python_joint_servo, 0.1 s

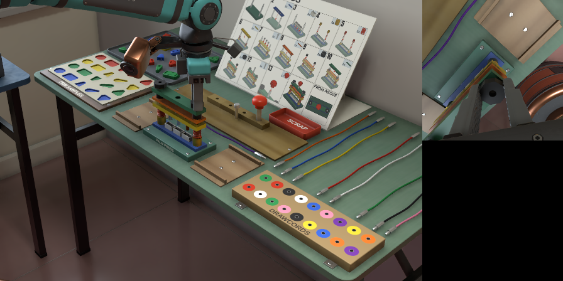R joints 3 4 106 0 70 -151, 679 -31 132, 0 0 -100, -54 -84 0, 28. Base. Camera -114 -1031 811, 55 65 -52, 77 -64 1
arm.servo_j([0.053, 0.067, 1.854, 0.005, 1.217, -2.631])
arm.gripper.move(0.028)
base.move(0.000, 0.000, 0.000)

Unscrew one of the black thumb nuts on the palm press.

arm.servo_j([0.048, 0.066, 1.855, -0.008, 1.216, -2.791])
arm.gripper.move(0.038)
